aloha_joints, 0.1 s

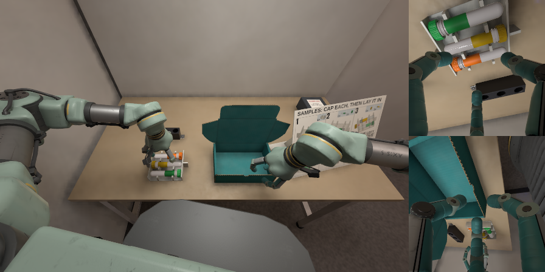R joints 78 47 -90 135 -138 89 99, 392 -127 170, 18 25 -95, -81 59 0, 35, tips 0 -25 147, 22 13 147, -22 13 147. L joints 81 51 -100 121 -143 96 161, 440 249 116, 16 8 -98, -43 90 0, 76, tips 0 45 146, 40 -23 147, -40 -23 146. Torso joints 434. Base. Camera 101 14 665, 63 12 -76, 19 -98 0
[1.415, 0.886, -1.754, 2.120, -2.503, 1.670, 2.814, 0.53, 0.000, 0.045, 0.146, 0.040, -0.023, 0.147, -0.040, -0.023, 0.146, 1.364, 0.820, -1.563, 2.354, -2.412, 1.556, 1.726, 0.24, 0.000, -0.025, 0.147, 0.022, 0.013, 0.147, -0.022, 0.013, 0.147, 0.434, 0.000, 0.000, 0.000]

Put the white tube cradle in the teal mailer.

[1.415, 0.887, -1.754, 2.119, -2.503, 1.670, 2.812, 0.54, 0.000, 0.046, 0.146, 0.040, -0.023, 0.147, -0.040, -0.023, 0.147, 1.363, 0.819, -1.563, 2.351, -2.411, 1.555, 1.723, 0.25, 0.000, -0.025, 0.147, 0.022, 0.012, 0.147, -0.022, 0.013, 0.147, 0.434, -0.010, 0.026, -0.103]
